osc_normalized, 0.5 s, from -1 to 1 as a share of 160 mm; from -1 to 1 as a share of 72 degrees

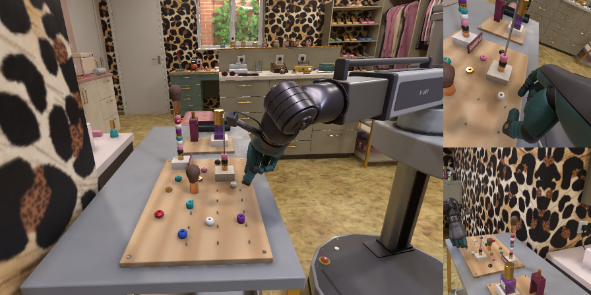R 640 86 34, 31 -7 -95, -36 -93 -5, 10, tips 18 27 104, 18 68 105, 6 36 87, -8 32 78, -18 32 70. Base. Camera 808 599 316, -20 -91 -35, -98 22 -2

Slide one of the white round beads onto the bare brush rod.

[0.045, -0.073, -0.086, 0.023, -0.084, -0.122, 0.79, 0.000, 0.000, 0.000, 0.000, 0.000, 0.000, 0.000, 0.000, 0.000, 0.000, 0.000, 0.000, 0.000, 0.000, 0.000, 0.000, 0.000, 0.000]
